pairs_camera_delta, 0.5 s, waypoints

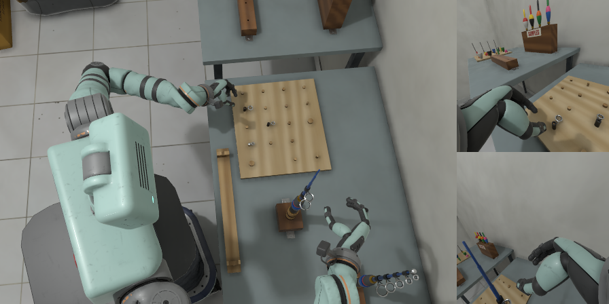R 236 117 909, -28 -59 75, 95 -30 11, 38, tips 13 14 104, 18 64 105, 4 65 105. L 16 -169 1362, 56 41 72, -24 91 -34, 11, tips 13 -23 105, 13 -57 105, 5 -36 62. Base. Camera 1305, 0 -34 -94

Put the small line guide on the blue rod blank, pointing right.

R: position x=+0 y=+0 z=+0 grip=+1 thumb thumb_x=+0 thumb_y=+0 thumb_z=+0 index index_x=+0 index_y=+0 index_z=+0 middle middle_x=+0 middle_y=+0 middle_z=+0 | L: position x=+21 y=+15 z=+36 rotation rx=+0.5 ry=-0.7 rz=-1.4 grip=+1 thumb thumb_x=+0 thumb_y=+0 thumb_z=+0 index index_x=+0 index_y=+0 index_z=+0 middle middle_x=+0 middle_y=+0 middle_z=+0 | base forward=+0 left=+0 turn_left=+0.0
